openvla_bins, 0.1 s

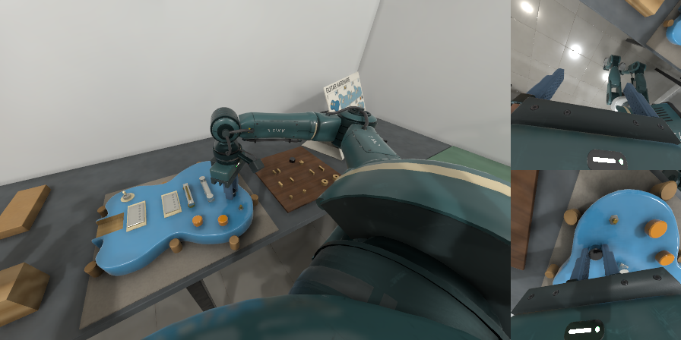R -69 63 509, -1 77 63, -34 59 -73, 23. L -440 166 -68, 0 78 63, 73 -43 53, 110. Base. Head -43 39. Camera 425, 0 -78 -63

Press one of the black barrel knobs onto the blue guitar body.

128 127 127 128 128 128 0 128 128 128 128 128 128 255 128 128 128 128 128
